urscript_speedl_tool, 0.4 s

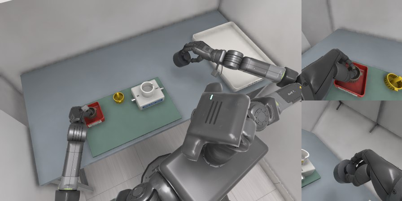R 178 745 662, -49 80 34, -65 -60 46, 30, tips 15 25 124, 22 71 125, 4 70 125, -12 66 122, -28 68 109. L -320 882 432, 31 77 56, 87 0 -49, 0, tips 16 -36 124, 16 -58 125, 7 -45 63, -10 -43 56, -22 -42 51. Base. Camera 1825, 0 88 48, 100 0 0

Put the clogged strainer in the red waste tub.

speedl(in_tool([0.000, 0.000, 0.000, 0.00, 0.00, 0.00]), a=5) # right
rq_move(214) # right
set_thumb([0.000, 0.000, 0.000]) # right
set_index([0.000, 0.000, 0.000]) # right
set_middle([0.000, 0.000, 0.000]) # right
set_ring([0.000, 0.000, 0.000]) # right
set_little([0.000, 0.000, 0.000]) # right
speedl(in_tool([-0.026, 0.001, 0.032, 0.00, 0.00, 0.00]), a=5) # left
rq_move(255) # left
set_thumb([0.000, 0.000, 0.000]) # left
set_index([0.000, 0.000, 0.000]) # left
set_middle([0.000, 0.000, 0.000]) # left
set_ring([0.000, 0.000, 0.000]) # left
set_little([0.000, 0.000, 0.000]) # left
set_base([0.000, 0.000, 0.000])
